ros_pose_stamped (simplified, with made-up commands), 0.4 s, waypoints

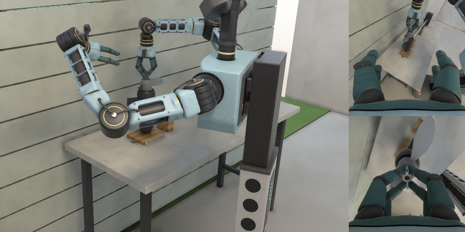R 490 -289 327, 1 -2 -100, -98 -18 0, 0, tips 19 -8 130, 19 9 131, -19 9 131, -19 -7 131. L 500 110 488, 4 -87 -49, -98 -12 14, 112, tips 19 66 131, 19 -66 131, -19 -66 131, -19 66 131. Base. Camera -289 1457 905, 31 -87 -38, -93 -35 4
right_pose: {position: {x: 0.4903, y: -0.2894, z: 0.3273}, orientation: {x: 0.767, y: -0.642, z: 0.008, w: 0.003}}
right_gripper: {position: 0.0001}
right_thumb: {thumb_x: 0.0186, thumb_y: -0.0077, thumb_z: 0.1305}
right_index: {index_x: 0.0186, index_y: 0.0086, index_z: 0.1308}
right_middle: {middle_x: -0.0186, middle_y: 0.0088, middle_z: 0.1306}
right_ring: {ring_x: -0.0186, ring_y: -0.0074, ring_z: 0.1307}
left_pose: {position: {x: 0.4996, y: 0.1104, z: 0.4878}, orientation: {x: 0.667, y: -0.545, z: 0.337, w: 0.379}}
left_gripper: {position: 0.1117}
left_thumb: {thumb_x: 0.0186, thumb_y: 0.0661, thumb_z: 0.1310}
left_index: {index_x: 0.0186, index_y: -0.0662, index_z: 0.1310}
left_middle: {middle_x: -0.0186, middle_y: -0.0662, middle_z: 0.1310}
left_ring: {ring_x: -0.0186, ring_y: 0.0662, ring_z: 0.1310}
base: {forward: 0.0000, left: 0.0000, turn_left: 0.000}

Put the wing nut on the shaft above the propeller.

right_pose: {position: {x: 0.4901, y: -0.2860, z: 0.3320}, orientation: {x: 0.758, y: -0.635, z: 0.113, w: 0.094}}
right_gripper: {position: 0.0261}
right_thumb: {thumb_x: 0.0186, thumb_y: -0.0273, thumb_z: 0.1308}
right_index: {index_x: 0.0186, index_y: 0.0273, index_z: 0.1311}
right_middle: {middle_x: -0.0186, middle_y: 0.0283, middle_z: 0.1309}
right_ring: {ring_x: -0.0186, ring_y: -0.0270, ring_z: 0.1310}
left_pose: {position: {x: 0.4996, y: 0.1112, z: 0.4877}, orientation: {x: 0.667, y: -0.545, z: 0.337, w: 0.380}}
